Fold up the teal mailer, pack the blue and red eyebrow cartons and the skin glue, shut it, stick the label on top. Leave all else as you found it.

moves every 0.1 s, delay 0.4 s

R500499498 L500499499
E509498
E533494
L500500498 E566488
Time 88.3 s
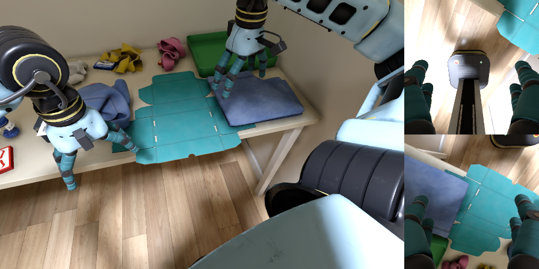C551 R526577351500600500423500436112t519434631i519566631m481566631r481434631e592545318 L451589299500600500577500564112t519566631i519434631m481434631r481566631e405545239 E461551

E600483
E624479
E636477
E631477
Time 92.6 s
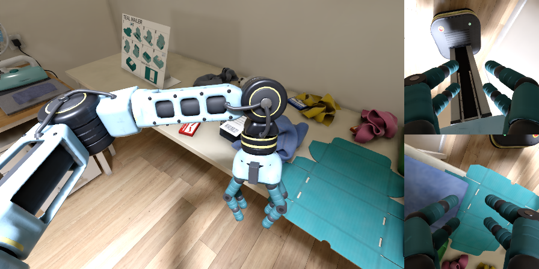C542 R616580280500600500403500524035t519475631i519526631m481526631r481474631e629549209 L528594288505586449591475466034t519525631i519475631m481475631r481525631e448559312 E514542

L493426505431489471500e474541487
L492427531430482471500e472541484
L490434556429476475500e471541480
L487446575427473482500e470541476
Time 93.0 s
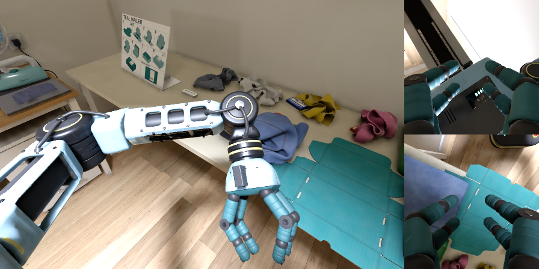C542 R616580280500600500403500524035t519475631i519526631m481526631r481474631e629549209 L526579270516532407576436492034t519525631i519475631m481475631r481525631e440571310 E514542

L484465590425473491500e469540472
L482490599424476498500e468537468
L479517602424479503500e468533466
L478544598426482506500e469529465
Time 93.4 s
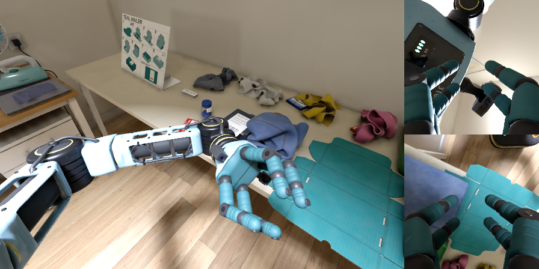C542 R616580280500600500403500524035t519475631i519526631m481526631r481474631e629549209 L524552281532450419548435559034t519525631i519475631m481475631r481525631e431584304 E514542

L478566587430485509500e470524465
L479582571434489510500e472520466
L480591553438493511500e474515467
L481595535443497510500
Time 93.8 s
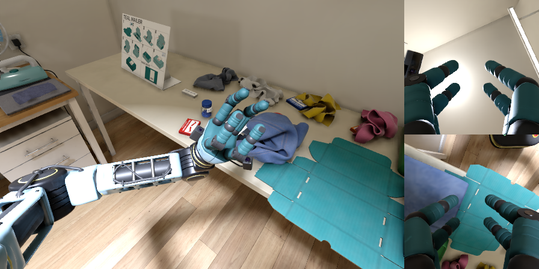C542 R616580280500600500403500524035t519475631i519526631m481526631r481474631e629549209 L518548315543410495524505597034t519525631i519475631m481475631r481525631e420594294 E514542

L483592518448499508500
L485585505454501507500
L487575495460502506500
L490562490467503504500e486501482
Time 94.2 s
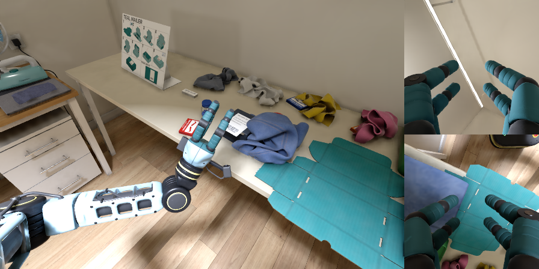C542 R616580280500600500403500524035t519475631i519526631m481526631r481474631e629549209 L512575341549437560508572569034t519525631i519475631m481475631r481525631e411600283 E514542

L492549488474502503500e490501485
L494536489480502502500e493501488
L496522491487501501500
L498511495
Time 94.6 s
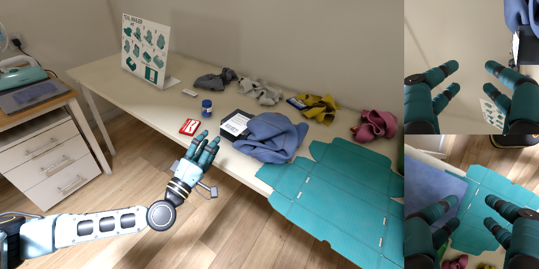C542 R616580280500600500403500524035t519475631i519526631m481526631r481474631e629549209 L507604343554479582502597523034t519525631i519475631m481475631r481525631e405601276 E514542

hold
L499501499
hold
hold
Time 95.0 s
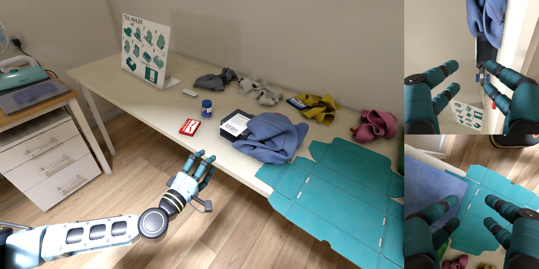C542 R616580280500600500403500524035t519475631i519526631m481526631r481474631e629549209 L506617340556499583500600501034t519525631i519475631m481475631r481525631e403601272 E514542

B499501498
B493508488
B483518472
L496498497500500500500 B474528456
L495498496 B467536444
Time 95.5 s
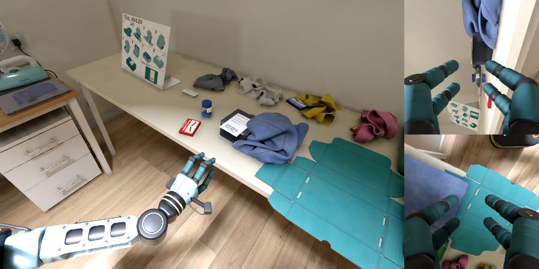C542 R616580280500600500403500524035t519475631i519526631m481526631r481474631e629549209 L505617340556500583500600500034t519525631i519475631m481475631r481525631e403601272 E514542

B462542435
B459546430
B459546429
B461544432
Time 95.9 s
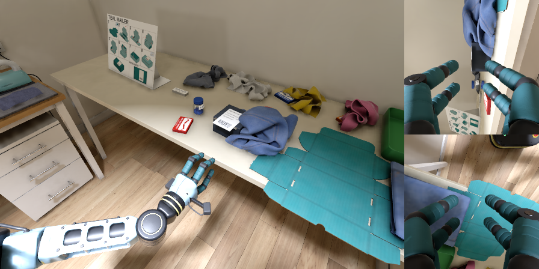C542 R616580280500600500403500524035t519475631i519526631m481526631r481474631e629549209 L505617339556500583500600500034t519525631i519475631m481475631r481525631e402601272 E514542

B466538440
B472531452
B480521467
B490510484
